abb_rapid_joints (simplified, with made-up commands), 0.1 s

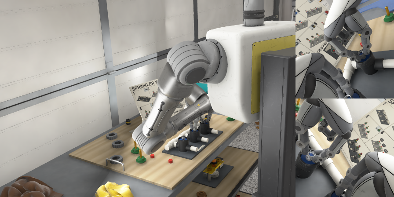R joints 27 56 -52 117 45 -49 15, 555 -209 93, 0 0 -100, 69 73 0, 9, tips 16 35 134, 26 59 135, 7 62 135, -11 47 60. L joints 35 11 -68 104 5 -82 57, 513 -110 93, 0 0 -100, -91 42 0, 10, tips 16 -35 134, 26 -61 135, 7 -60 135, -11 -47 60. Torso joints 839. Base. Camera -700 833 741, 83 -47 -30, -52 -85 -7
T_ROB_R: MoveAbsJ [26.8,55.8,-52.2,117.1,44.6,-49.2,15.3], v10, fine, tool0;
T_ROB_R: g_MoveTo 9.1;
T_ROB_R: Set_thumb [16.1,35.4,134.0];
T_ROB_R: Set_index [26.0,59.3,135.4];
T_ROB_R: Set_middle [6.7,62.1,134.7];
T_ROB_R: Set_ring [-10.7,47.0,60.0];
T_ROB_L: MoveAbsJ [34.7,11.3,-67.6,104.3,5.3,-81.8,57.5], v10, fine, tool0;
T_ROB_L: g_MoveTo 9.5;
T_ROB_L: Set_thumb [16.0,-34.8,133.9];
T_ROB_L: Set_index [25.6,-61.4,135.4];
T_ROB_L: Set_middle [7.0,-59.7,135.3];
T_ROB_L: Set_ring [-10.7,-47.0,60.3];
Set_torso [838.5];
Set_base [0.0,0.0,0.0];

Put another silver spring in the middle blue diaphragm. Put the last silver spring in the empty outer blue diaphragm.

T_ROB_R: g_MoveTo 0.0;
T_ROB_R: Set_thumb [14.1,45.5,131.6];
T_ROB_R: Set_index [24.7,54.1,133.5];
T_ROB_R: Set_middle [6.5,57.2,132.7];
T_ROB_R: Set_ring [-10.7,47.0,60.1];
T_ROB_L: g_MoveTo 0.0;
T_ROB_L: Set_thumb [16.1,-44.3,130.8];
T_ROB_L: Set_index [24.9,-55.5,133.4];
T_ROB_L: Set_middle [6.8,-56.0,133.7];
T_ROB_L: Set_ring [-10.7,-47.1,60.4];
Set_base [0.0,0.1,0.0];
